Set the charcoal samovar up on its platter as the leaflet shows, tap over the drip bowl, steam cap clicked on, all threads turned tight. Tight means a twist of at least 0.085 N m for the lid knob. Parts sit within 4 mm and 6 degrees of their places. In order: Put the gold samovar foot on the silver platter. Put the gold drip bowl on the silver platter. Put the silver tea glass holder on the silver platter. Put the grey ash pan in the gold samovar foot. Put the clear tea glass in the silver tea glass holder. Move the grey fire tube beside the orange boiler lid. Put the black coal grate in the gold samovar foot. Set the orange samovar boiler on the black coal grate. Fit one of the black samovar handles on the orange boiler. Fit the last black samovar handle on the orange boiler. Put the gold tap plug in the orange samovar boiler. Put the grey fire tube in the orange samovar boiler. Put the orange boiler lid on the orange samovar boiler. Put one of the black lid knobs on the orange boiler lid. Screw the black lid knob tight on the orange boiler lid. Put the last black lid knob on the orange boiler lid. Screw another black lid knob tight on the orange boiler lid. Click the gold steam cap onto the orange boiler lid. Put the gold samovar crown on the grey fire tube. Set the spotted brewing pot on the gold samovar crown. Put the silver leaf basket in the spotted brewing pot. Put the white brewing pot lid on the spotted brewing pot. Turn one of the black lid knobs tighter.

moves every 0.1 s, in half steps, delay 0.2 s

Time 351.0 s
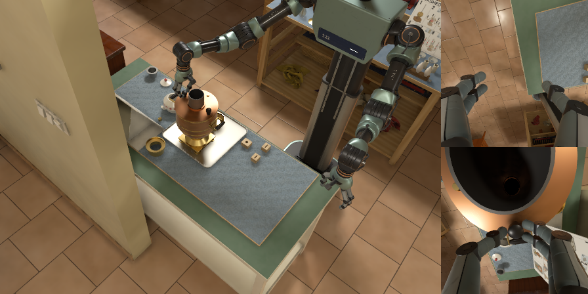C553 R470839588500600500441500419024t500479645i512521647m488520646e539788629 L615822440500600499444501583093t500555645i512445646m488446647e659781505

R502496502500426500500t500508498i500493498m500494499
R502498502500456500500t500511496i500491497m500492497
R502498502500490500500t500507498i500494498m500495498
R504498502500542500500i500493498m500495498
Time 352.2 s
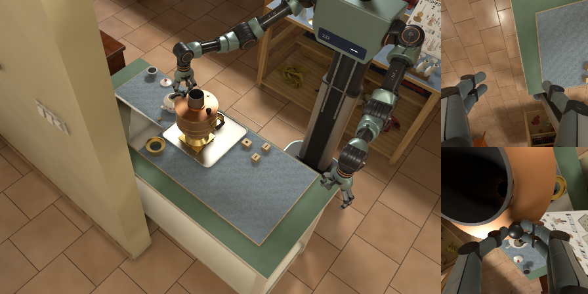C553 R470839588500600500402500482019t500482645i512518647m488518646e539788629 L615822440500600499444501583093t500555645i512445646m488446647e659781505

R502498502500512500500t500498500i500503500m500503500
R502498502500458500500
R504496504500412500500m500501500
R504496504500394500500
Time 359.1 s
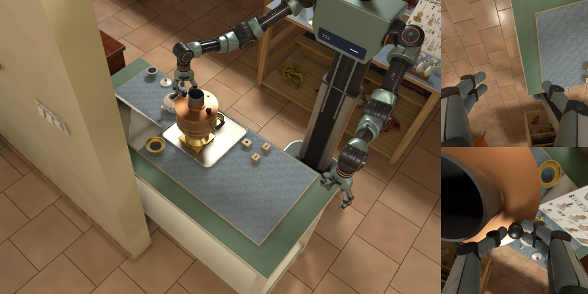C553 R470839588500600499400500496022t500480645i512519646m488519646e539788629 L615822440500600499444501583093t500555645i512445646m488446647e659781505

R502498504500390500500i500501500m500501500
R502498504500388502500
R502498502500392502500
R502498502500408500500t500503499i500497499m500498500
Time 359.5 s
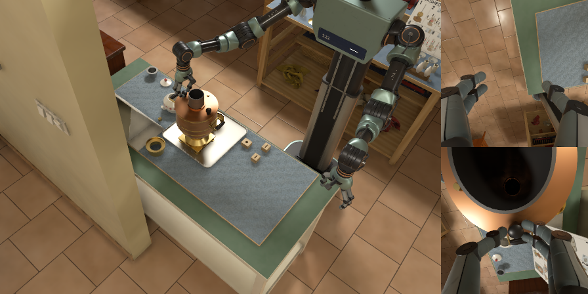C553 R470839588500600500441500419023t500480645i512520646m488519646e539788629 L615822440500600499444501583093t500555645i512445646m488446647e659781505

R502496502500424500500t500502500i500497500
R502496502500456500500t500503499i500497499
R502498502500492500500t500507497i500495498m500495498
R504498502500542500500t500510496i500492497m500493497
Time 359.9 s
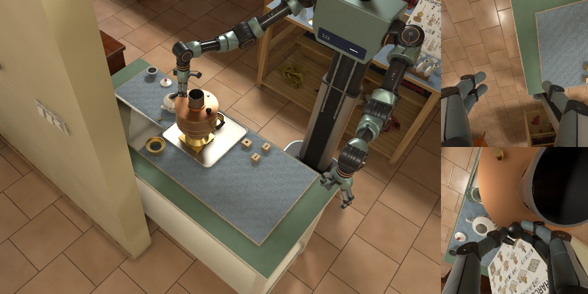C553 R470839588500600500492500400020t500481645i512519646m488518646e539788629 L615822440500600499444501583093t500555645i512445646m488446647e659781505

R506496501500586500500t500509497i500493498m500494498
R506496501500606500500t500509497i500493498m500494498
R506496499500612500500
R504496500500612500500
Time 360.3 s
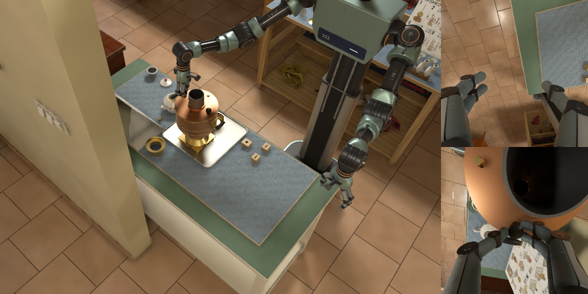C553 R470839589500600500443500418018t500483644i512518646m488517645e539788629 L615822440500600499444501583093t500555645i512445646m488446647e659781505

R504496500500606500500t500506498i500494499m500495499
R504496500500594500500t500502500i500498500m500498500
R504496500500576500500t500499500i500501500m500501500
R504498500500544500500t500499500i500502500m500502500
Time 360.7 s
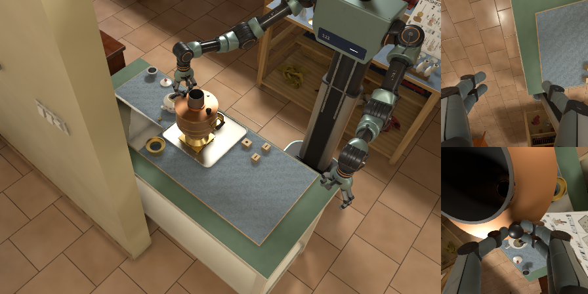C553 R470839588500600500402500482019t500482645i512518646m488517646e539788629 L615822440500600499444501583093t500555645i512445646m488446647e659781505

R504498502500510500500
R502496502500458500500
R502496504500412502500
R502498504500392502500
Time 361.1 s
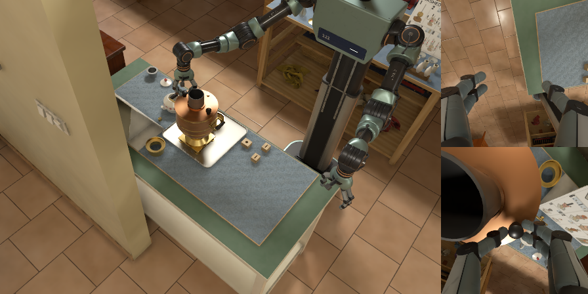C553 R470839588500600500401500488022t500481645i512520646m488519646e539788629 L615822440500600499444501583093t500555645i512445646m488446647e659781505

R502498504500390500500t500500499
R502498504500390500500
R500496504500390500500t500501501i500498501m500498501
R500498502500406500500t500503500i500497500m500498500
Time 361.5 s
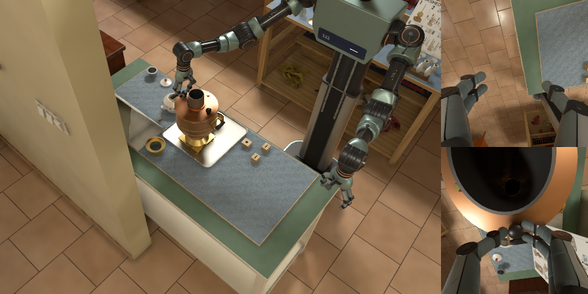C553 R470839588500600500441500419022t500481644i512520646m488519646e539788629 L615822440500600499444501583093t500555645i512445646m488446647e659781505

R502498502500428500500t500507498i500494498m500494498
R504498502500456500500t500510496i500492497m500493497
R504496502500490500500t500507497i500494497m500495498
R504496502500542500500t500508498i500493498m500494499
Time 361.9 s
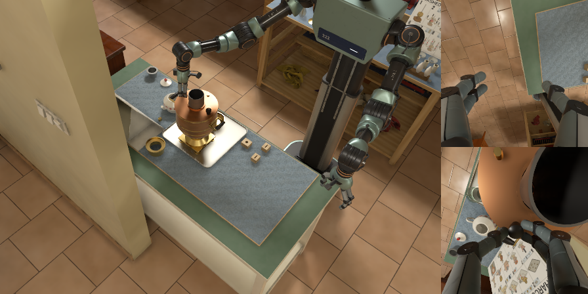C553 R470839589500600500492500400018t500483644i512518646m488517646e539788629 L615822440500600499444501583093t500555645i512445646m488446647e659781505

R506496501500588500500t500507498i500494498
R506496501500608500500
R504496500500610500500m500495499
R504496500500610500500t500505498i500495499m500496498
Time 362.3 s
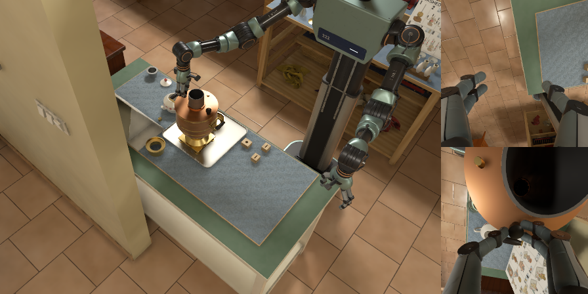C553 R470839589500600500443500418018t500483645i512518646m488517646e539788629 L615822440500600499444501583093t500555645i512445646m488446647e659781505

R504496500500610500500t500504499i500497499m500497499
R504496500500596500500t500501500i500499500m500499500
R504496500500574500500t500499500i500501500m500501500
R504498502500544500500t500498500i500502500m500502500
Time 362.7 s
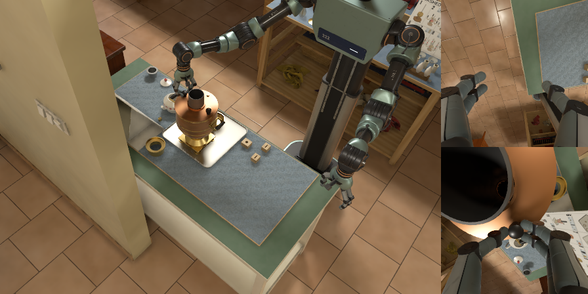C553 R470839588500600500403500475018t500482645i512518646m488517646e539788629 L615822440500600499444501583093t500555645i512445646m488446647e659781505

R504498502500516502500i500502500m500502500
hold
hold
R502498502498454500500t500499500m500501500
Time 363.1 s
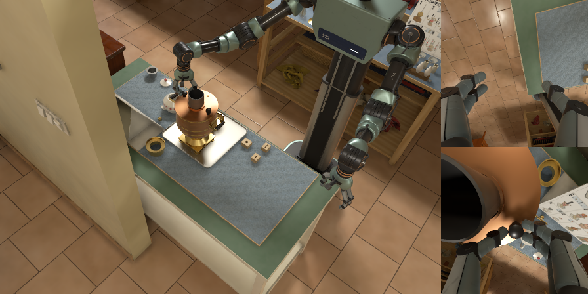C553 R470839588500600500400500503023t500480645i512520646m488520646e539788629 L615822440500600499444501583093t500555645i512445646m488446647e659781505

R502498504498408498500t500498500
R503496506500392500500i500501500m500501500
R502496504500392500500m500501500
R502498502500392500500
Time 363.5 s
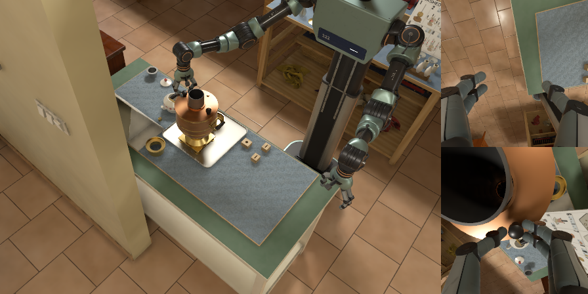C553 R470839588500600499413500450025t500479645i512521646m488521646e539788629 L615822440500600499444501583093t500555645i512445646m488446647e659781505

R500496502500394502500t500503500i500497500m500497500
R502496502500404502500t500504499i500496499m500496499
R502498504500424500500t500502500i500497500m500497500
R502498502500456500500t500504499i500496499m500496499
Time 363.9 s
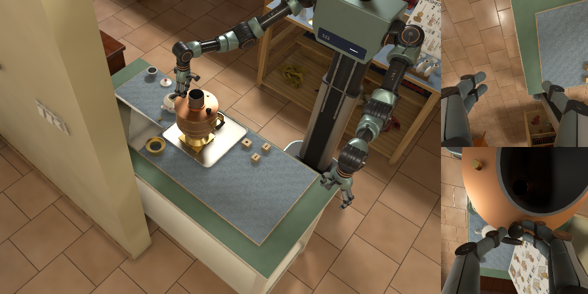C553 R470839588500600500474500404022t500480645i512519646m488519646e539788629 L615822440500600499444501583093t500555645i512445646m488446647e659781505

R502498502500490500500t500508497i500493498m500493498
R504498502500542500500t500508497
R506496501500588500500i500493498
R506496501500606500500t500505499i500495499m500496499
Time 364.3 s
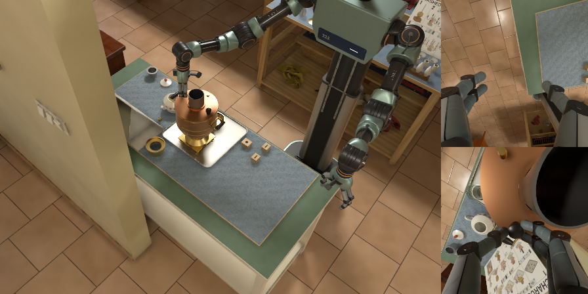C553 R470839588500600500479500402018t500482644i512518646m488517646e539788629 L615822440500600499444501583093t500555645i512445646m488446647e659781505

R504496502500608500500i500496499
R504496500500610500500i500495499
R504498500500606500500t500504499i500496499m500497499
R504498500500594500500t500502500i500499500m500499500
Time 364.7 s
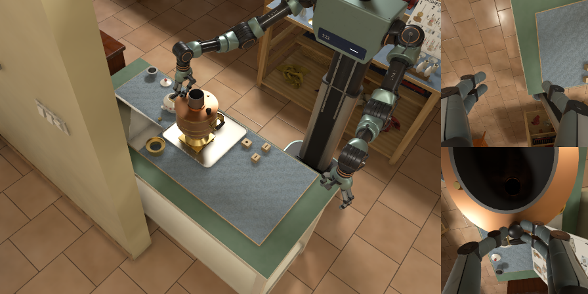C553 R470839588500600500414500449018t500482645i512518646m488517646e539788629 L615822440500600499444501583093t500555645i512445646m488446647e659781505

R504498500500576500500t500499500i500501500m500501500
R504498502500544500500t500498500i500503500m500502500
R502498502500510500500m500502500
R502498502500462500500
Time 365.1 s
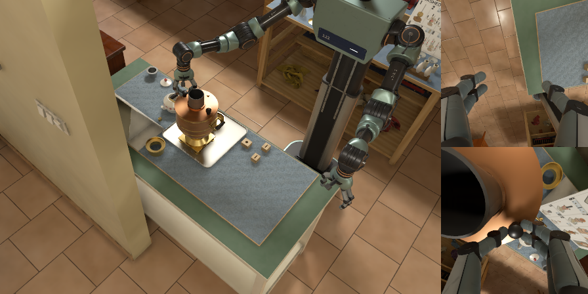C553 R470839588500600500400500501021t500480645i512519647m488518646e539788629 L615822440500600499444501583093t500555645i512445646m488446647e659781505

R504496504498420500500
R504496504498400500500
R502496504500398502500m500501500
R500498502500398502500t500499500
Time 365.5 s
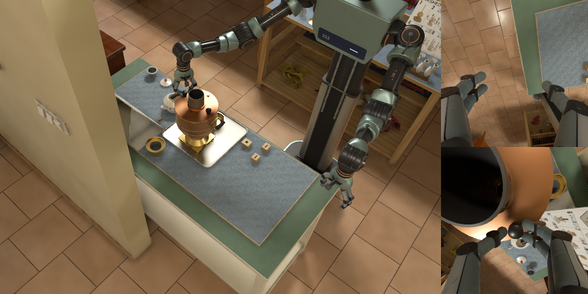C553 R470839588501600499411500455023t500480645i512520646m488519646e539788629 L615822440500600499444501583093t500555645i512445646m488446647e659781505

R502498502500398500500i500501500m500501500
R502496502500398500500t500498500m500501500
R502496502500406500500
R502498504500440500500
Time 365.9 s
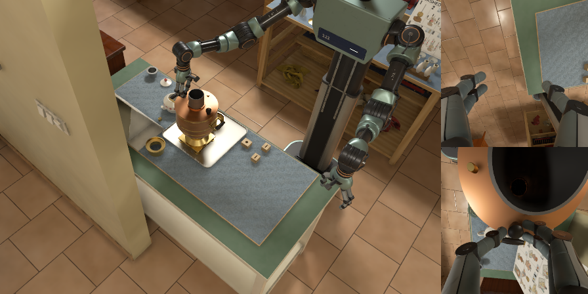C553 R470839588500600500459500409025t500479645i512521647m488520646e539788629 L615822440500600499444501583093t500555645i512445646m488446647e659781505

hold
hold
R502496502t500504500i500496500m500496500
Rt500511500i500489500m500490500
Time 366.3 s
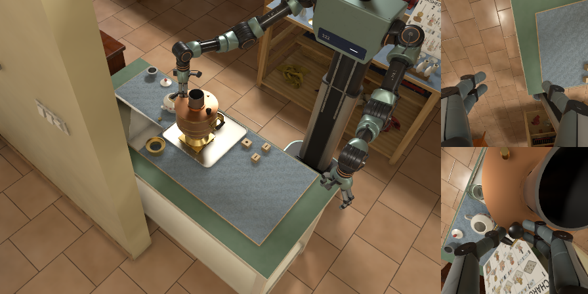C553 R470839589501600500493500400027t500477645i512521647m488521646e538787629 L615822440500600499444501583093t500555645i512445646m488446647e659781505

Rt500505499i500496499m500496499
Rt500509496i500492497m500493497
Rt500516491i500487494m500488494
Rt500518491i500486494m500486494
